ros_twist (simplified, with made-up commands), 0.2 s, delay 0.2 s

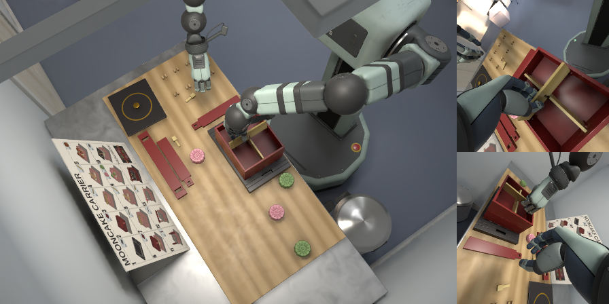R 442 -221 175, 0 0 -100, 62 78 0, 22, tips 12 22 105, 18 57 105, 3 57 105, -11 57 102. L 478 -23 135, 8 43 -90, 24 87 43, 0, tips 14 -34 104, 19 -46 103, 4 -46 101, -10 -56 102. Base. Camera 806 310 1351, -21 -26 -94, -72 69 -3

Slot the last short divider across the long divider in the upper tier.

right_twist: {linear: {x: 0.000, y: 0.000, z: 0.000}, angular: {x: 0.00, y: 0.00, z: 0.00}}
right_gripper: {position: 0.022}
right_thumb: {thumb_x: 0.000, thumb_y: 0.000, thumb_z: 0.000}
right_index: {index_x: 0.000, index_y: 0.000, index_z: 0.000}
right_middle: {middle_x: 0.000, middle_y: 0.000, middle_z: 0.000}
right_ring: {ring_x: 0.000, ring_y: 0.000, ring_z: 0.000}
left_twist: {linear: {x: 0.002, y: 0.003, z: 0.000}, angular: {x: 0.00, y: 0.00, z: 0.00}}
left_gripper: {position: 0.000}
left_thumb: {thumb_x: 0.000, thumb_y: 0.000, thumb_z: 0.000}
left_index: {index_x: 0.000, index_y: 0.000, index_z: 0.000}
left_middle: {middle_x: 0.000, middle_y: 0.000, middle_z: 0.000}
left_ring: {ring_x: 0.000, ring_y: 0.000, ring_z: 0.000}
cmd_vel: {linear: {x: 0.000, y: 0.000}, angular: {z: 0.00}}
